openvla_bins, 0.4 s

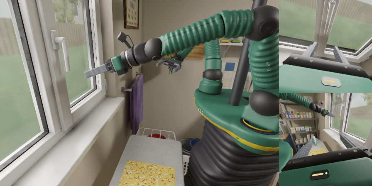R 175 -168 1024, -52 39 -76, -84 -39 37, 110. L -184 -85 622, -91 25 34, 24 -35 90, 66. Camera 1602, 1 -93 -37

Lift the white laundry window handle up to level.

128 128 128 128 128 128 255 100 118 129 139 105 173 153
